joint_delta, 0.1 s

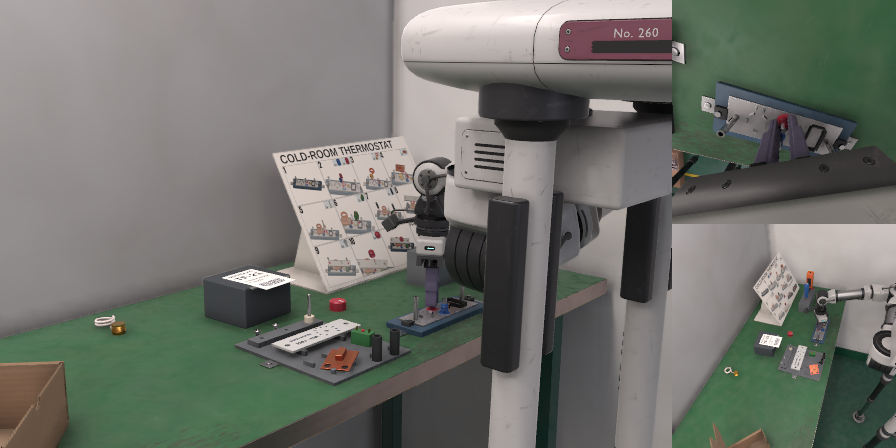R joints 100 103 -94 117 -79 81 -16, 565 -287 837, 0 1 -100, 52 -85 -1, 13. Torso joints 553. Base. Camera -301 830 1284, 69 -69 -21, -71 -70 -1

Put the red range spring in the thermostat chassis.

R499499498500499499500515
